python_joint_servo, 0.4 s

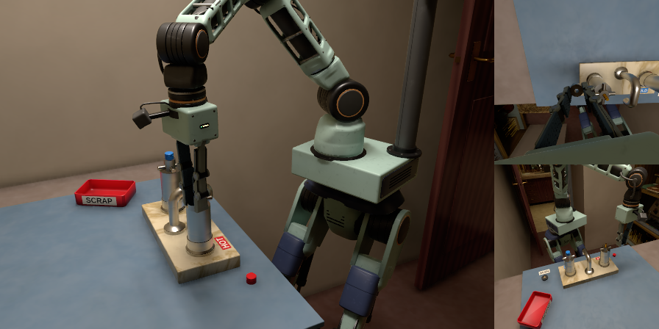R joints 35 36 54 90 -30 71 -149, 541 19 210, -2 0 -100, -11 -99 0, 27. Torso joints 363. Base. Camera 992 601 581, -66 -65 -39, -70 71 0
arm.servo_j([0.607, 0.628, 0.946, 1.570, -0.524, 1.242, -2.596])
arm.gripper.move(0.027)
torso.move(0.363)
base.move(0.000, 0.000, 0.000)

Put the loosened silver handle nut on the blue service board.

arm.servo_j([0.400, 0.780, 0.772, 1.531, -0.589, 1.085, -2.201])
arm.gripper.move(0.000)
